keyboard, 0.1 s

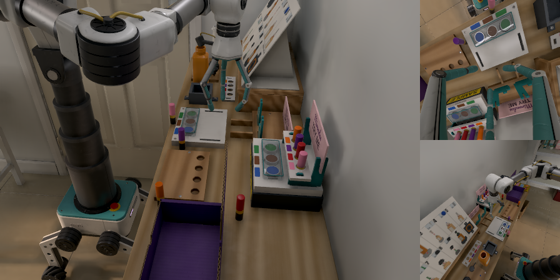R 45 516 848, -2 100 -4, 85 4 53, 70, tips 0 -40 199, 36 21 199, -36 21 199. Base. Camera 1486, 1 61 79, 100 -1 0

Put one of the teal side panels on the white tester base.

> d12 r3 s2 e4 x21 thumb 0 4 0 index -3 -2 0 middle 3 -2 0
